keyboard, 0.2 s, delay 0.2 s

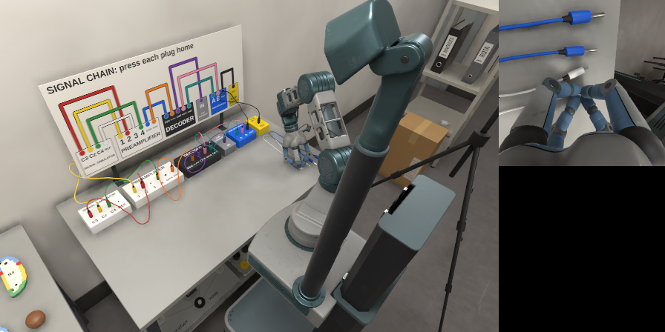R 277 942 997, 31 86 -41, -19 -36 -91, 5, tips 0 -15 156, 10 0 153, 0 9 153, -15 0 156. Base. Camera 965, 4 70 72, 100 -6 0

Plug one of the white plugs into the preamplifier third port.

> a28 r24 s13 i2 j2 x5
